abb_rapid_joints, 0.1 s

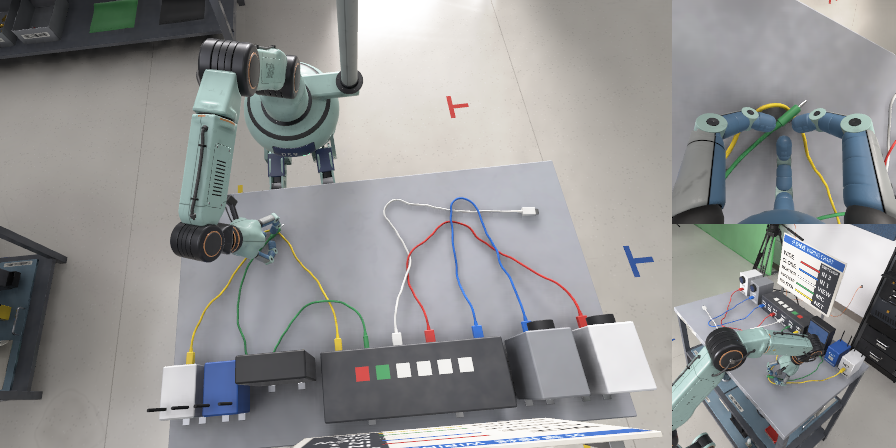R joints 14 21 78 20 94 -89, 468 -28 18, -33 38 -86, 37 89 25, 21, tips 0 -19 133, 15 9 133, -16 9 133. Torso joints 20. Base. Camera 846 165 948, -39 -3 -92, 8 99 -7
MoveAbsJ [13.9,20.7,77.5,20.1,93.8,-88.6], vmax, fine, tool0;
g_MoveTo 20.6;
Set_thumb [0.0,-18.8,132.9];
Set_index [15.3,9.4,132.5];
Set_middle [-15.6,9.2,132.6];
Set_torso [20.0];
Set_base [0.0,0.0,0.0];

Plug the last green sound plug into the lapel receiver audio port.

MoveAbsJ [13.6,20.6,78.4,20.1,93.0,-88.6], vmax, fine, tool0;
g_MoveTo 20.4;
Set_thumb [0.0,-18.4,132.2];
Set_index [15.4,9.7,132.7];
Set_middle [-15.5,9.1,132.7];
Set_base [0.0,0.2,0.0];
